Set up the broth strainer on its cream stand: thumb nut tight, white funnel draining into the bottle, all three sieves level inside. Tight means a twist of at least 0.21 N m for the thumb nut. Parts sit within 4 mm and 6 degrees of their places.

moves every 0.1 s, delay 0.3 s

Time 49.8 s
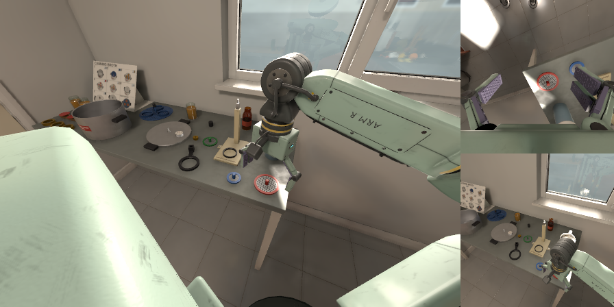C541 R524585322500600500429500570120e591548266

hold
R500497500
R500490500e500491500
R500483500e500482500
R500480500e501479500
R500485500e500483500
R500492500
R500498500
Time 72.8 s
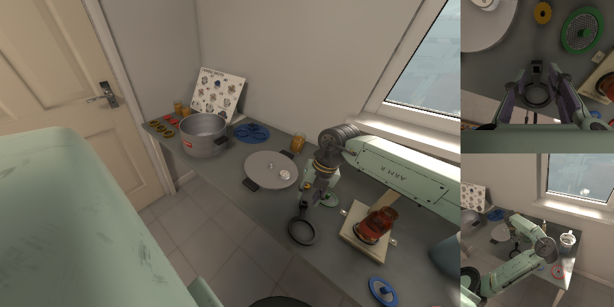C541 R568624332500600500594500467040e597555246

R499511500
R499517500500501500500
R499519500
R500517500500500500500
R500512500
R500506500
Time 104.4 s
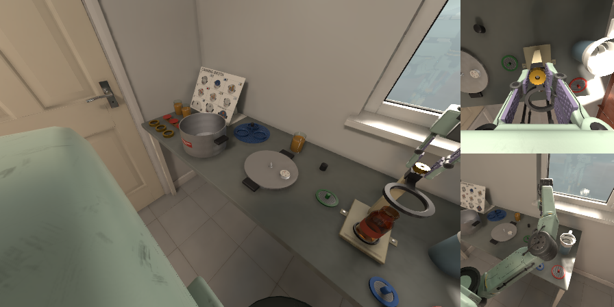C541 R626577323500600500553500415028e591539242

R499500499500557501500
R499500499500557501500e501502500
R499500499500557500500
R499500500500557500500
R499500500500557500500
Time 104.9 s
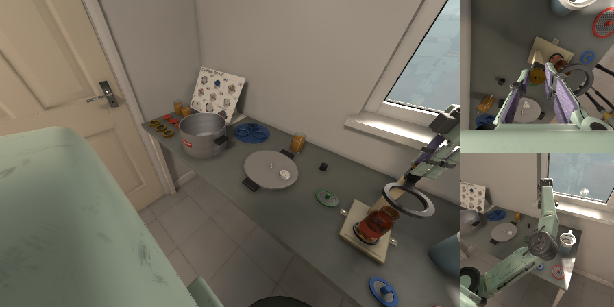C541 R625577322500600500453500412028e591539242

R499500500500554500500
R499500500500534500500
R499500500500513500500
hold
R499500500500500500500
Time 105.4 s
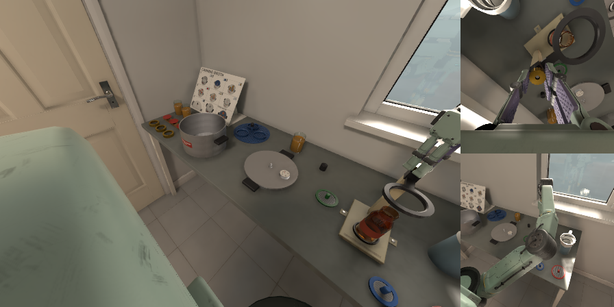C541 R626578322500600500400500494028e589536242

hold
R499500500500500500510
R499500500500499500508
hold
hold
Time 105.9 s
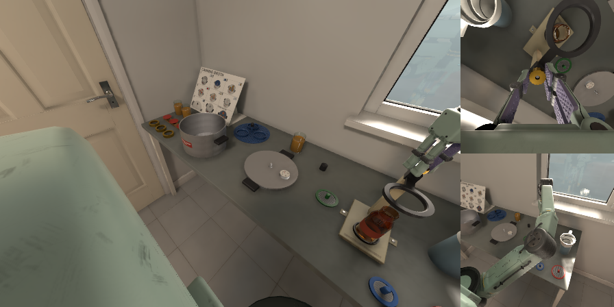C541 R626578322500600500400500507028e588535242

R500500500500496500500
R500500500500477500500
R500500500500456500500
R500500501500445500500e509515501
R500500500500443500500
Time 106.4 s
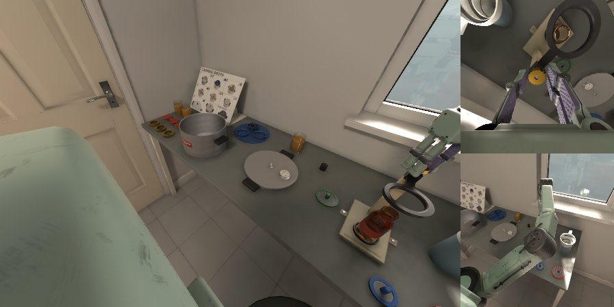C541 R625578322500600500400500500036e588535242

R500501500500442500500
R500500500500442500500
R500500500500441500500
R500500500500442500500
R500501500500442500500
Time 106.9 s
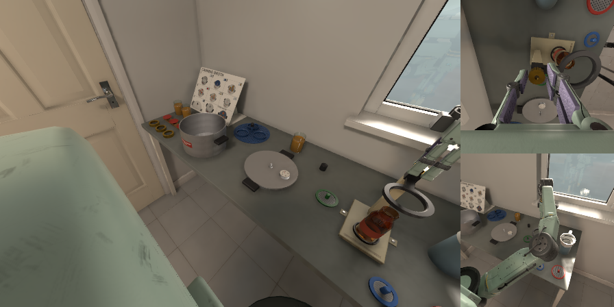C541 R625578322500600500445500417036e592542242

R500500500500442500500
R500500500500442500500
R500500500500442500500
R500500501500443500500
R500500500500442500500
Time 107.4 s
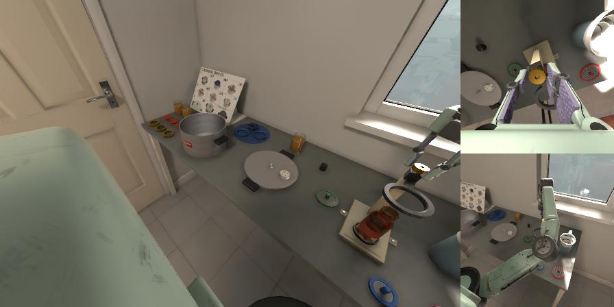C541 R625578322500600500545500411036e594547243

R500500500500442500500
R500500500500443500500e499498499
R500500500500443500500
R500500500500442500500
R500501500500442500500e500500500
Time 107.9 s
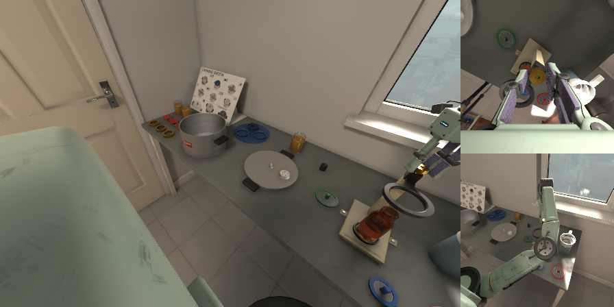C541 R625578322500600500600500494036e596551244

R500501500500442500500e498496498
R500499499500442500500
R500499500500442500500
R500500501500442500500e500500500
R500501500500446500500e498495498
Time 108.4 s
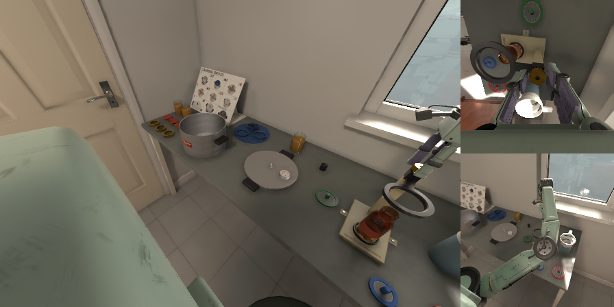C541 R625578322500600500555500583036e596550244

R500500499500467500500
R500500500500487500500
hold
R500500500500500500476
hold
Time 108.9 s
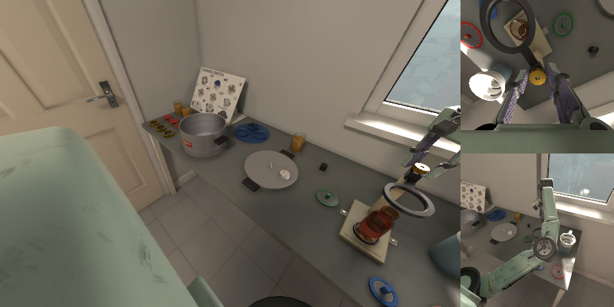C541 R625578322500600500476500597036e596549244

hold
hold
hold
hold
R500500500500504500500
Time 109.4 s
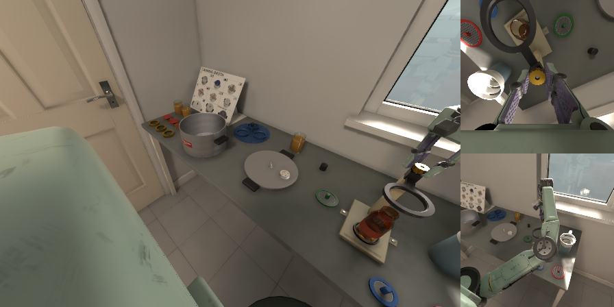C541 R625578322500600500475500597028e596549244

R500500500500524500500
R500500500500545500500
R500500500500555500500
R500500500500557500500
R500500500500557500500
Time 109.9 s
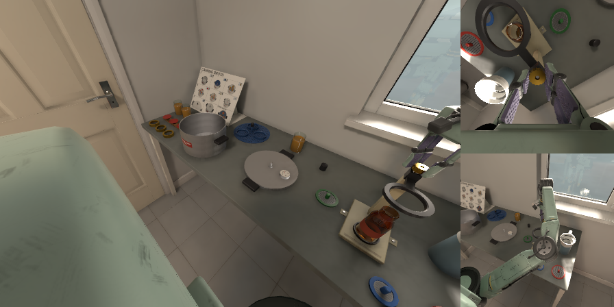C541 R625578322500600500498500600028e595549244

R500500500500557500500
R500500500500558500500
R500500499500558500500
R500500499500558500500
R500500499500558500500
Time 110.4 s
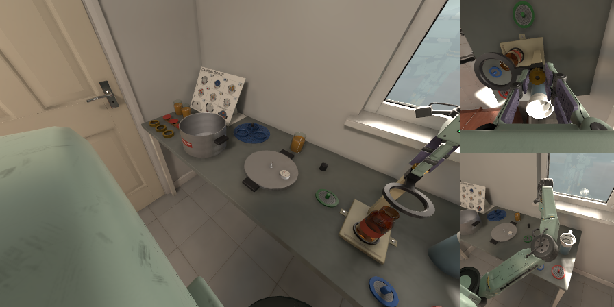C541 R625578323500600500585500553028e593545243

R500500499500558500500e498495500
R500500499500557500500
R500500499500558500500e501501500
R500500499500558500500e502503501
R499500499500558500500
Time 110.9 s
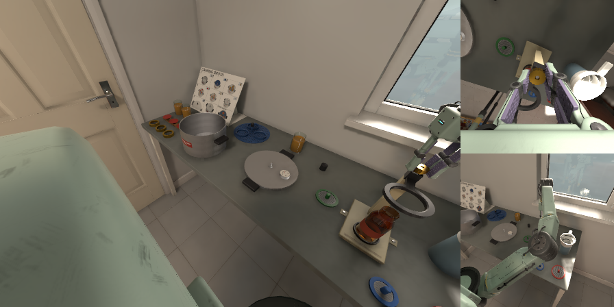C541 R626578323500600500588500453028e591540242

R499500499500557501500e501500501
R499500499500558501500
R499500499500557501500e499498500
R499500500500559500500e501502501
R499500500500557500500
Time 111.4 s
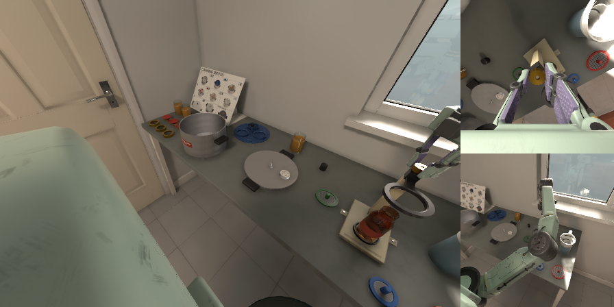C541 R626578322500600500504500400028e591540242

R499500500500558500500e502503500
R499500500500557500500
R499500500500558500500
R499500500500554500500e496492500
R499500500500534500500
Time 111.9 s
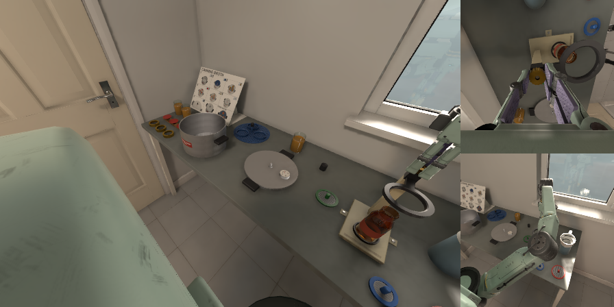C541 R626578322500600500415500447028e591540242

R499500500500514500500
hold
hold
R499500500500499500510
R499500500500499500508
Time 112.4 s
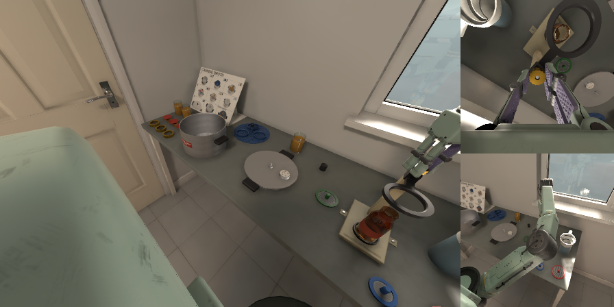C541 R626578322500600500400500507028e590538242

hold
hold
R501500501500496500500
R501500501500477500500
R500500500500455500500
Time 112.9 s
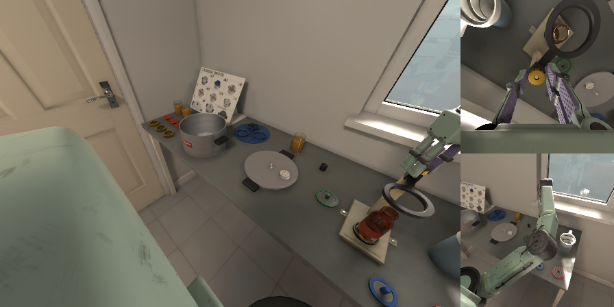C541 R625578322500600500400500506036e590538242

R500500500500444500500
R500500500500442500500
R500500500500443500500
R500500500500443500500
R500500500500442500500
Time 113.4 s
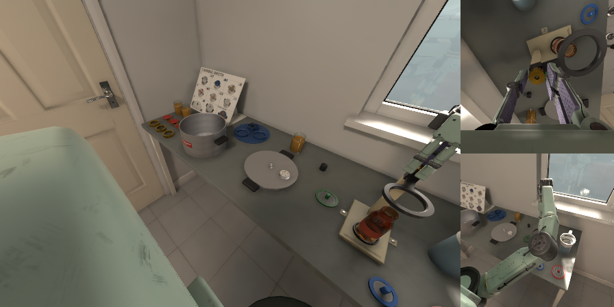C541 R625578322500600500416500445036e591541242

R500500500500442500500
R500500500500442500500
R500500500500442500500
R500501500500442500500
R500500500500442500500
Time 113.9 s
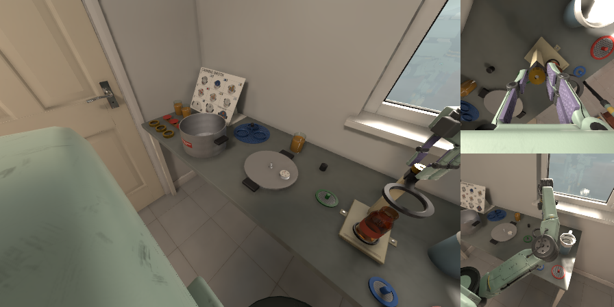C541 R625578322500600500505500400036e594546243

R500500500500443500500
R500500500500443500500
R500500500500443500500e499499500
R500500500500443500500
R500500500500442499500
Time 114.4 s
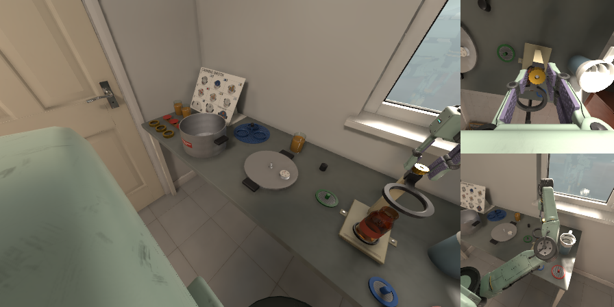C541 R625578322500600500589501454036e596550244

R500501500500443500500e499498499
R500500500500442500500
R500499500500442500500
R500500500500442500500
R500501500500443500500e499496499
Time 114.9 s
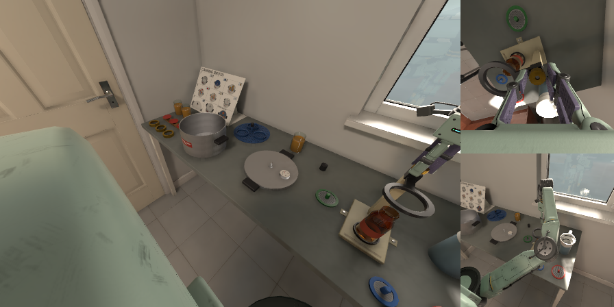C541 R625578322500600500584500554036e596550244

R500500500500443500500
R500499500500446500500
R500500500500465500500
hold
hold
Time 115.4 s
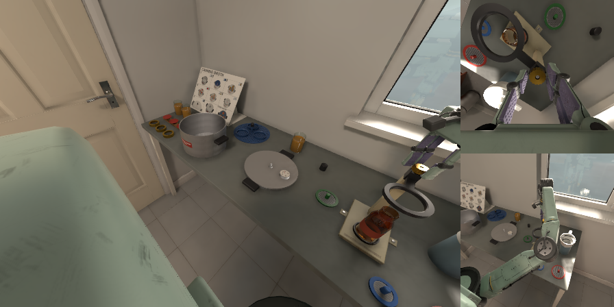C541 R626578322500600500496500600036e596550244

R500500500500500500476
hold
hold
hold
hold
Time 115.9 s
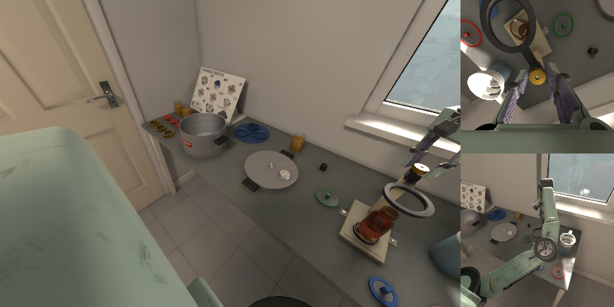C541 R625578322500600500475500597034e596551244

hold
hold
hold
R500500500500504500500
R500500500500522500500
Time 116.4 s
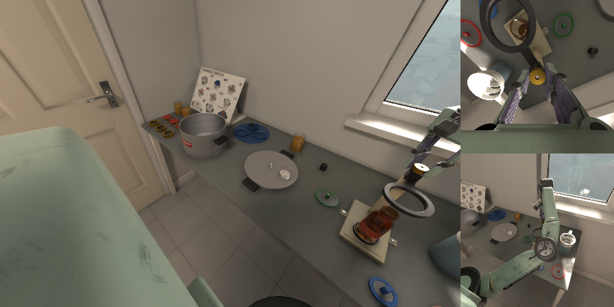C541 R626578322500600500475500597028e596551244

R500500500500542500500
R500500500500552500500e496490497
R500500500500555500500
R500500500500554500500
R500500500500554500500
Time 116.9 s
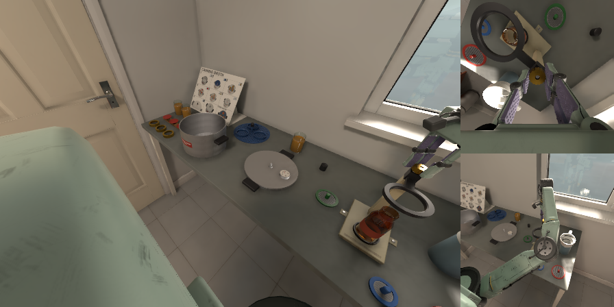C541 R625578322500600500516500599028e596550244

R500500500500554500500
R500500500500556500500
R500500500500555500500
R500500500500555500500
R500500500500554500500
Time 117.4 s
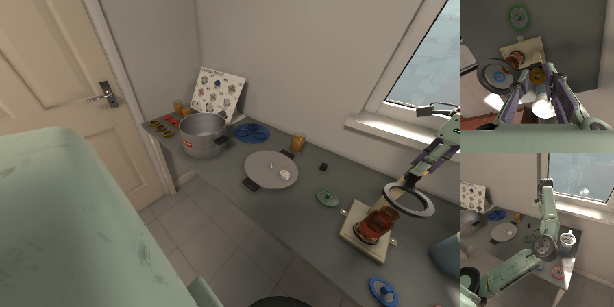C541 R625578322500600500591500542028e594545243

R500500500500555500500
R500500500500555500500e499497500
R500500500500555500500
R500500500500554500500e499498500
R500500500500554500500e501502500
